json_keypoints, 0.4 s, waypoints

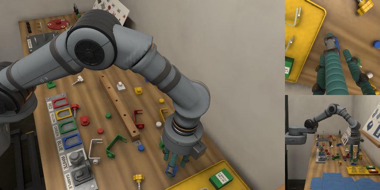R 580 -292 56, 0 0 -100, -93 36 0, 50. Base. Camera 318 -529 672, 36 63 -69, 89 -46 4
{"arm": {"points": [579.7, -291.8, 176.2, 612.5, -304.3, 56.2, 547.1, -279.2, 56.2]}, "base": [0.0, 0.0, 0.000]}

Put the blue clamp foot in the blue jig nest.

{"arm": {"points": [578.9, -292.5, 144.4, 601.9, -301.3, 24.5, 556.1, -283.8, 24.4]}}
